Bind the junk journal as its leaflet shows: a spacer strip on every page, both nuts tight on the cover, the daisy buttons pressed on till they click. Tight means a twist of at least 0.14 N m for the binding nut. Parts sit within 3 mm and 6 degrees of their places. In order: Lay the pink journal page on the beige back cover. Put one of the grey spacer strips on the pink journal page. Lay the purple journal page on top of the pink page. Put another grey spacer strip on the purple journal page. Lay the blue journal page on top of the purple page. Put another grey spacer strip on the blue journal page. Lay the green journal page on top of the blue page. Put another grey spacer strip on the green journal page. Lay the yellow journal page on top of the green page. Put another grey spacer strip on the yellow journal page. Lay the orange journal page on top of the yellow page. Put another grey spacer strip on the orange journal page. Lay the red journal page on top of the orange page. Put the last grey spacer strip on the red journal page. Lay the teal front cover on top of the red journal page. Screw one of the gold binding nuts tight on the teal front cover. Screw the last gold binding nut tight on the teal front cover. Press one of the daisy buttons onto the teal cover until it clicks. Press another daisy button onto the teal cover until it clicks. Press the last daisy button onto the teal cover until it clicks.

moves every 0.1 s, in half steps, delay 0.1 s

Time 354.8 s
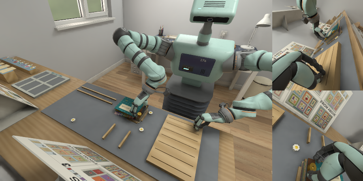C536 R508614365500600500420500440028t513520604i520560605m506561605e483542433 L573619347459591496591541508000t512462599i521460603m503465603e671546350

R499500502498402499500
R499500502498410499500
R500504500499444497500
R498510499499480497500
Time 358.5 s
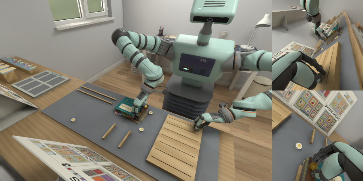C536 R508616366500600499422499437011t505527604i521549605m507551605e482543434 L573619347459591496591541508000t512462599i521460603m503465603e671546350

R499504502501508498500
R499504502501538498500t517523491
R499504502500568500500t513524491i497488495
R501504503502556501500
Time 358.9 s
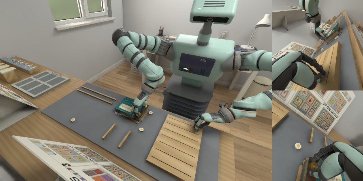C536 R508616366501600499416500446012t511526605i521549605m505551605e483543432 L573619347459591495591541508000t512462599i521460603m503465603e671546350

R500504506502524501500t500520492i497489495m500487494
Rt492510495i498492497m500490496
R503502510t492507497i498493497
Rt493506497m499492496
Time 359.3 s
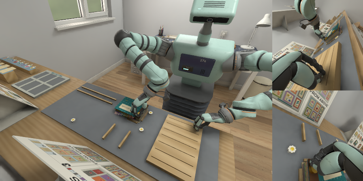C536 R508616365500600499405500468000t524542599i520545604m505549604e487543426 L573620347459591496591541508000t512462599i521460603m503465603e671546350

Rt492501500i499497499m500495498
Rt491488503i500505500m500503500
Rt491479505i501512501m501509501 Lt496504501
Rt491476505i501512501m500509501
Rt489472506m500509501
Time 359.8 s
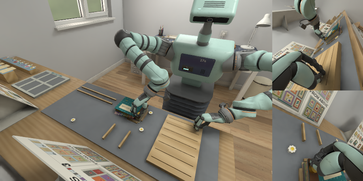C536 R508616365500600499405500468000t524541599i519550604m505552604e487543426 L573620347459591496591541508000t512462599i521460603m503465603e671546350

Rt488471505m500504500 Lm496493504
Rt487482501m500501500
Rt496499500
R499500504t500506500
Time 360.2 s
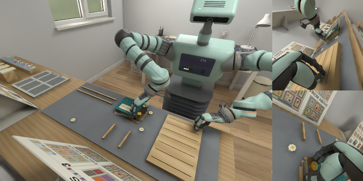C536 R508616366500600499405500468034t512512605i520559605m505560605e487543426 L573620347459591495591541508000t512462599i521460603m503464604e671546350

R500496506t503508500
R500492506
R502488507501504498500
R500492504501524498500
